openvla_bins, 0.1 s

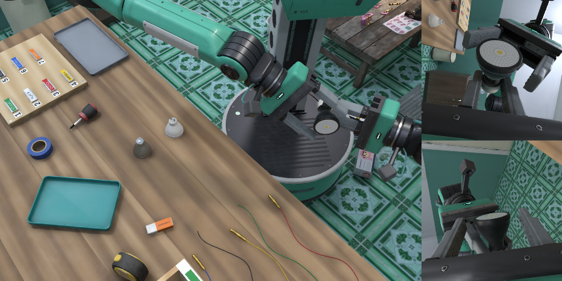R 222 -36 784, 80 58 16, -51 51 69, 76. L 235 -63 809, -88 -35 32, -3 -62 -78, 27. Camera 887, -2 -59 -81

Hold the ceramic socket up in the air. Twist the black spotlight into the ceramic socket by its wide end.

118 128 127 135 119 119 175 119 127 127 129 125 130 39
